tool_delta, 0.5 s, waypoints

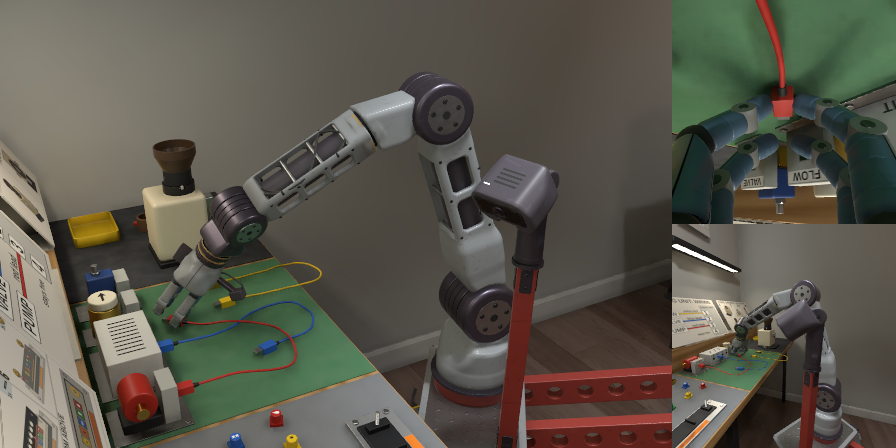R -310 669 1076, -56 81 14, -25 -1 -97, 14, tips 18 -16 147, 18 15 147, -18 13 146, -18 -13 147. Base. Camera 698, -1 42 91, 100 1 0

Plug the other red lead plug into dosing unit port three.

R500500500500500500498t500501499i500495497m500489498r500511498 B500500500
